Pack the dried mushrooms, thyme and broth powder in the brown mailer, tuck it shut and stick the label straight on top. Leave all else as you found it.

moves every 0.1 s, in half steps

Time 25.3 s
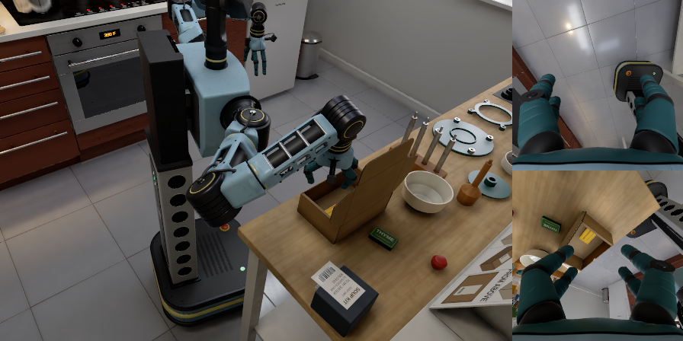C542 R558655420513596526402509516064t519460631i519540631m481540631r481461631e489643386 L511692632500600500539500408112t519566631i519434631m481434631r481566631e436633623

R602512394480440462500e520484496
R621528422477436471500e556468491
R632542454478434482500e588472488
R637556490481432493500e624484490
R634568522487434504500e646498498
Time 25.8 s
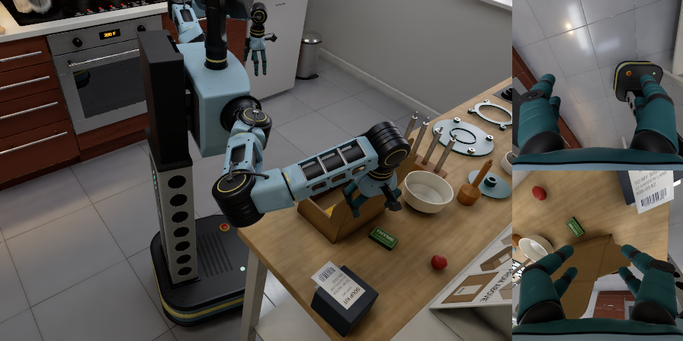C542 R582662408515596522407521468064t519460631i519540631m481540631r481460631e502639384 L511692632500600500539500408112t519566631i519434631m481434631r481566631e436633623

R625578548491436511500
R614584566494442514500
R602592576496448514500
R591598581495454512500
R578602573492462507500
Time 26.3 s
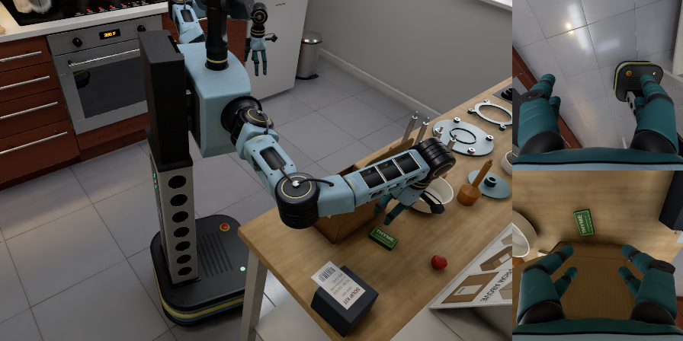C542 R604680421496598521425510435064t519460631i519540631m481540631r481460631e533643389 L511692632500600500539500408112t519566631i519434631m481434631r481566631e436633623

R568602561487468500500
R558600545483476491500
R549592531480484483500
R532566517485490484500
hold
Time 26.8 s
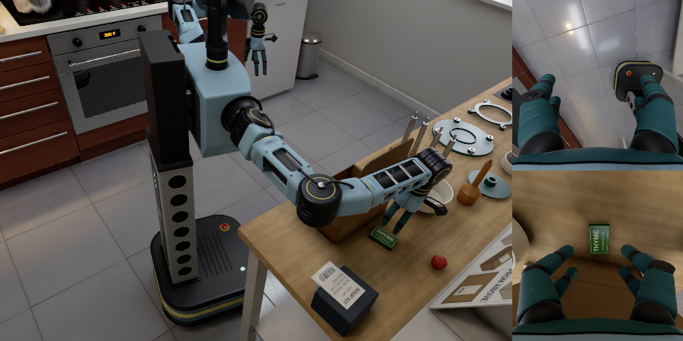C542 R615698429499600509435506424064t519460631i519540631m481540631r481460631e545649395 L511692632500600500539500408112t519566631i519434631m481434631r481566631e435633623

R505514503
hold
hold
hold
R498540501496502501500
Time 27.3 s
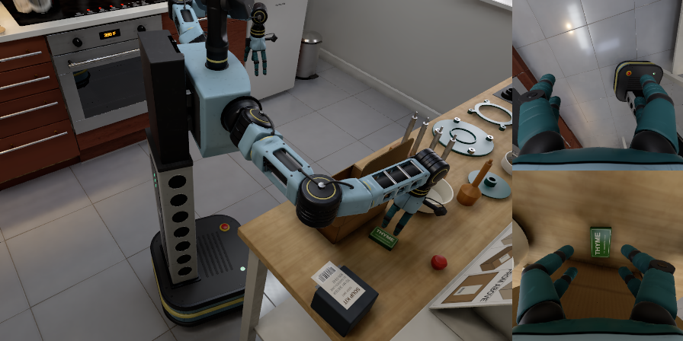C542 R616699429500600509436507424064t519460631i519540631m481540631r481460631e545649395 L511692632500600500539500408112t519566631i519434631m481434631r481566631e435633623

R499580502493502504500
R497606503491502505500
R499604502
R498584501
R496562499500500500500
